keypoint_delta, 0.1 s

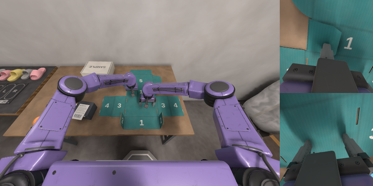R 56 658 384, 0 100 1, 100 0 1, 93. L -61 645 502, 4 98 21, 100 -4 1, 0. Base. Head 0 53. Camera 673, 0 79 61, 100 0 0

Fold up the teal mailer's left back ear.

R500514499495500498504500498 L499501502500499500500499500 B500500500
